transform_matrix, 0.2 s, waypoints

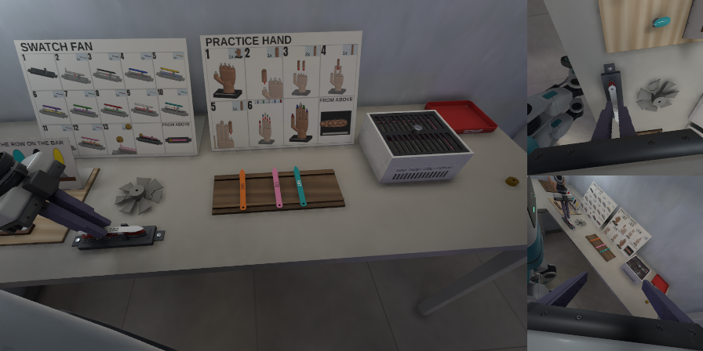R 300 -362 423, 54 56 -64, 83 -47 29, 128. L 302 422 52, 15 -38 -91, 93 37 0, 12. Base. Head 17 49. Camera 145 23 518, 63 19 -75, 29 -96 0
right matrix: 0.136 0.833 0.537 0.300 0.686 -0.470 0.555 -0.362 0.714 0.293 -0.635 0.423; gripper: 0.128
left matrix: -0.335 0.930 0.152 0.302 0.847 0.367 -0.385 0.422 -0.414 -0.001 -0.910 0.052; gripper: 0.012
base: 0.000 0.000 0.000
head: 0.299 0.849

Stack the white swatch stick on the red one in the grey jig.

left matrix: -0.335 0.930 0.152 0.301 0.847 0.367 -0.385 0.423 -0.414 0.000 -0.910 0.045; gripper: 0.026
